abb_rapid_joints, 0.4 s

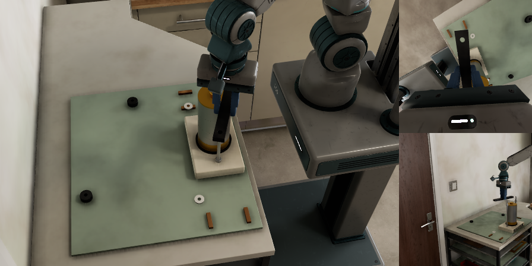R joints 1 2 32 115 -1 63 -36, 387 192 283, 0 0 -100, 92 -38 0, 23. Torso joints 610. Base. Camera 580 893 1059, -13 -63 -76, -98 19 0
MoveAbsJ [1.0,1.9,32.1,114.9,-1.2,63.4,-35.9], vmax, fine, tool0;
g_MoveTo 23.0;
Set_torso [610.3];
Set_base [0.0,0.0,0.0];

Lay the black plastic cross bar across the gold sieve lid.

MoveAbsJ [6.7,-4.3,25.0,119.6,1.6,64.5,-66.9], vmax, fine, tool0;
g_MoveTo 0.0;
Set_base [-0.1,0.0,0.0];
